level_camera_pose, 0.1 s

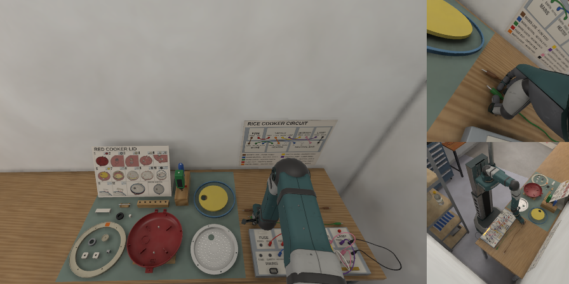R 214 1000 515, -7 100 1, 19 0 98, 6, tips 17 32 107, 18 62 108, 6 43 75. Base. Camera 998, 0 66 75, 100 0 0
R553750379493600501519500598006t500500500i500500500m500500500 B500500500

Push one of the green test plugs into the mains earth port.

R553750379493600501519500598002t500501500i501495500
